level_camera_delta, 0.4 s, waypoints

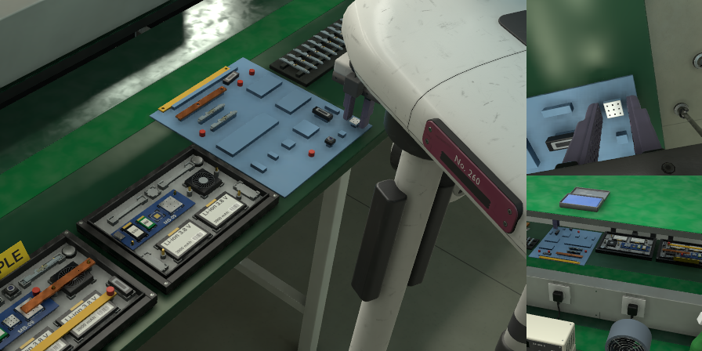R 258 1017 1321, 0 100 1, 78 1 -63, 27. Base. Camera 1040, 5 67 74, 100 -7 0

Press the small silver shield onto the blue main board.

R500500500500500500473 B500500500
